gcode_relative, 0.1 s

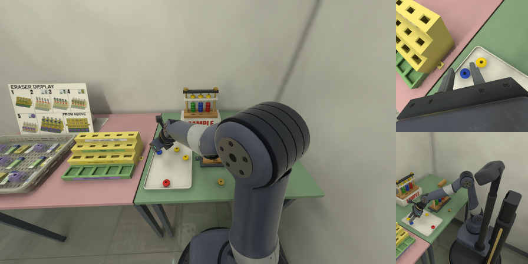R 486 336 64, 39 51 -76, 80 -60 0, 38. Base. Camera 25 151 539, 76 -3 -65, -3 -100 0

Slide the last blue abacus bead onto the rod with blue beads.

G91 G1 X0.2 Y-0.1 Z-3.0 A0.0 B0.0 C1.0 S38.0
